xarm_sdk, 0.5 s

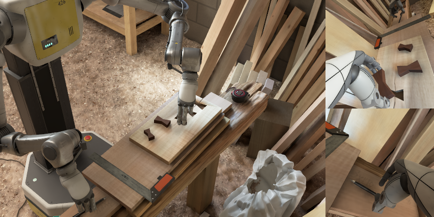R 570 -324 805, 0 0 -100, 97 -24 0, 11, tips 17 32 122, 18 70 124, 7 47 80, -11 43 71. L 600 184 869, 0 0 -100, -51 86 0, 71, tips 11 -7 134, 26 -93 136, 7 -94 135, -11 -46 60. Base. Camera 1196 -716 1893, -45 58 -68, 79 62 1
right.set_servo_cartesian([569.8, -324.5, 805.1, -179.9, 0.2, 76.1])
right.set_gripper_position(86)
right.move_thumb(16.6, 31.7, 122.1)
right.move_index(17.8, 70.1, 123.6)
right.move_middle(6.7, 46.7, 79.9)
right.move_ring(-10.7, 43.5, 71.2)
left.set_servo_cartesian([599.7, 184.0, 868.9, -179.9, -0.1, -149.0])
left.set_gripper_position(578)
left.move_thumb(11.4, -6.8, 133.9)
left.move_index(25.6, -93.4, 135.5)
left.move_middle(6.9, -93.7, 135.4)
left.move_ring(-10.9, -46.2, 60.1)
base.move(0.0, 0.0, 0.0)

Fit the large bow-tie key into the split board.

right.set_servo_cartesian([569.7, -324.5, 805.2, -179.9, 0.2, 76.1])
right.set_gripper_position(84)
right.move_thumb(16.2, 32.4, 121.4)
right.move_index(17.7, 70.2, 123.7)
right.move_middle(6.6, 46.9, 79.5)
right.move_ring(-10.3, 43.8, 71.2)
left.set_servo_cartesian([592.7, 232.3, 868.2, -179.8, -0.1, -128.6])
left.set_gripper_position(460)
left.move_thumb(12.4, -29.8, 131.9)
left.move_index(24.6, -81.1, 135.3)
left.move_middle(6.6, -82.3, 134.1)
left.move_ring(-10.8, -45.7, 60.4)
base.move(0.0, -0.1, 0.0)
